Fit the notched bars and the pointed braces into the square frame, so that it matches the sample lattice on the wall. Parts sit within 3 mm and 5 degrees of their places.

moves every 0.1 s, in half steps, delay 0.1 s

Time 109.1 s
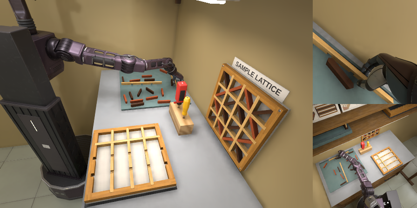C537 R549644501501600501598499518019t513523605i520555605m505555605r492534555l482533550e468592462

R494500500503500476500
R491500501504498474500
R489500501503498482500
hold
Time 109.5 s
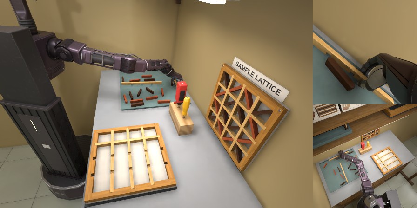C537 R549645501516599503597483518019t513523605i520555605m506555605r492534555l482533550e469589453

R496498501501500498500
hold
hold
Rt500506500i500495500m500496501
hold
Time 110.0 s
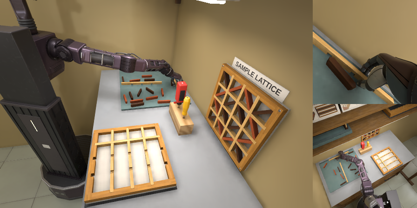C537 R549645501518598503597482518019t513523605i520555605m506555605r492534555l482533550e469587452

Rt500506500i499494500m500495500
Rt500505500i499494500m500494500
Rt500501499i500498499m500498499
R496500499t500506498i499497499m499498499l500500499
